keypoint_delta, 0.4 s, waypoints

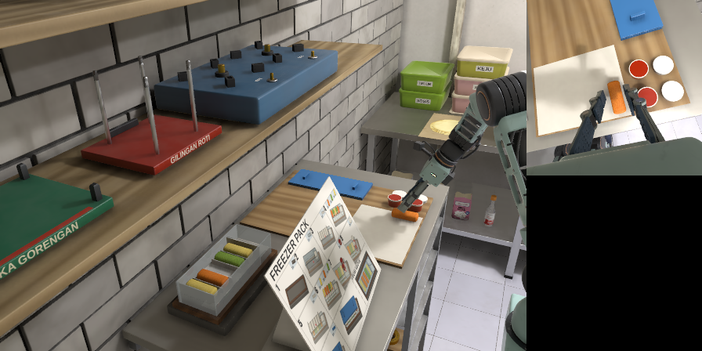R 411 754 1246, -42 87 24, 49 -1 87, 42. Base. Camera 825, -2 46 89, 100 5 0

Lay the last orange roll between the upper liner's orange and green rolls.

R500523499501501501501501501
